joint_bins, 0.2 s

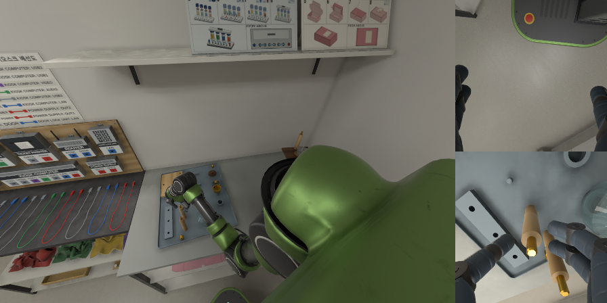R joints 1 8 111 20 -84 152, 545 -191 884, -1 0 -100, -85 -52 1, 36, tips 0 -27 145, 12 26 147, -12 26 146. L joints -1 -55 130 0 -108 0, 74 221 742, 12 0 -99, -99 0 -12, 126, tips 0 75 145, 12 -74 147, -12 -74 147. Torso joints 601. Base. Head -47 41. Camera 89 -62 1616, 52 -55 -65, -73 -68 0

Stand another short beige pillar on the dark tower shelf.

128 125 122 128 137 125 72 128 128 128 128 128 128 128 128 128 128 128 128 128 128 128 255 128 128 128 128 128 128 128 128 128 128 128 128 128 128 128
